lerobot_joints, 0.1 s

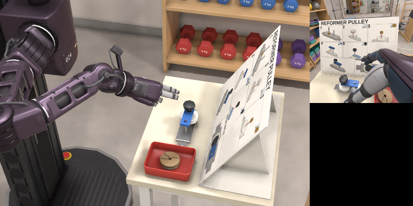R joints 129 81 -122 140 64 -43 101, 424 -151 201, 15 68 -71, 98 -22 1, 81, tips 12 -11 103, 20 90 104, 6 90 106, -8 34 55, -18 33 50. Torso joints 572. Base. Camera 643 -1116 1063, -17 72 -68, 98 21 -3
{"j1.pos": 128.6, "j2.pos": 80.7, "j3.pos": -122.0, "j4.pos": 140.3, "j5.pos": 64.3, "j6.pos": -42.7, "j7.pos": 101.2, "grip.pos": 100, "thumb_x.pos": 12.4, "thumb_y.pos": -10.8, "thumb_z.pos": 103.1, "index_x.pos": 19.9, "index_y.pos": 89.5, "index_z.pos": 104.2, "middle_x.pos": 5.5, "middle_y.pos": 89.9, "middle_z.pos": 105.7, "ring_x.pos": -8.3, "ring_y.pos": 34.2, "ring_z.pos": 55.3, "little_x.pos": -18.3, "little_y.pos": 33.0, "little_z.pos": 49.8, "t1.pos": 572.3, "forward.pos": 0.0, "left.pos": 0.0, "turn_left.pos": 0.0}

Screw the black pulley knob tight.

{"done": true}
